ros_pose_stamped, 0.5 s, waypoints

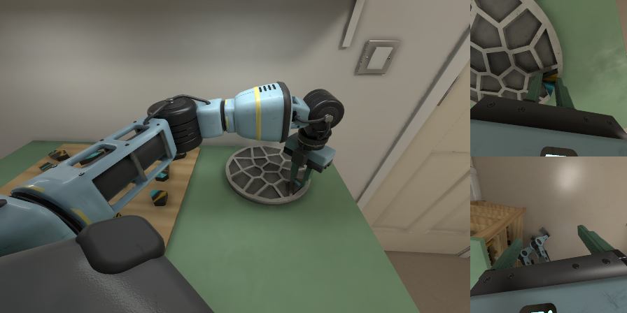R 307 -459 142, 0 0 -100, -50 -87 0, 110. L 607 153 51, 0 0 -100, -17 -99 -1, 26. Base. Head 40 38. Camera 206 56 419, 60 51 -61, 64 -77 0
right_pose: {position: {x: 0.3066, y: -0.4589, z: 0.1420}, orientation: {x: -0.967, y: 0.257, z: 0.002, w: 0.002}}
right_gripper: {position: 0.1100}
left_pose: {position: {x: 0.6067, y: 0.1528, z: 0.0514}, orientation: {x: -0.996, y: 0.086, z: -0.001, w: 0.002}}
left_gripper: {position: 0.0260}
base: {forward: 0.0000, left: 0.0000, turn_left: 0.000}
head: {pan: 0.700, tilt: 0.662}

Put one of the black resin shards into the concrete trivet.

left_pose: {position: {x: 0.6068, y: 0.1526, z: 0.0390}, orientation: {x: -0.996, y: 0.085, z: -0.002, w: 0.002}}
left_gripper: {position: 0.0161}
